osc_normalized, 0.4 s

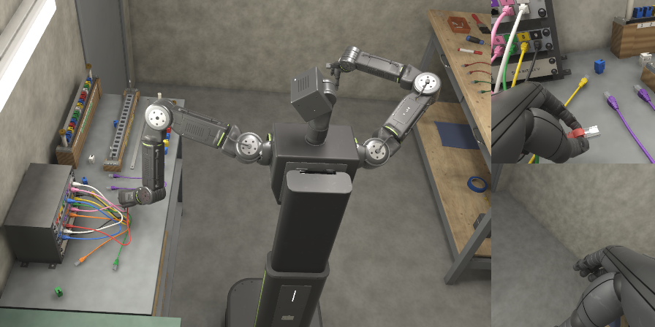R 545 -159 353, 0 0 -100, 100 0 0, 81, tips 13 -10 103, 18 89 104, 3 90 105, -11 90 102, -24 88 86. L 143 640 51, 56 7 -82, 14 -99 1, 3, tips 13 -28 105, 13 -49 106, 6 -37 54, -8 -36 48, -18 -35 43. Base. Camera -1159 343 1588, 70 -7 -71, -2 -100 8

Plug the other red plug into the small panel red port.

[0.000, -0.002, 0.000, 0.000, 0.000, 0.000, -1.00, 0.000, 0.000, 0.000, 0.000, 0.000, 0.000, 0.000, 0.000, 0.000, 0.000, 0.000, 0.000, 0.000, 0.000, 0.000, -0.232, -0.111, 0.352, -0.027, -0.083, 0.373, 0.99, 0.010, -0.064, -0.026, 0.017, 0.058, -0.026, 0.000, 0.000, 0.000, -0.006, -0.004, -0.004, 0.000, 0.000, 0.000, 0.000, 0.000, 0.000]
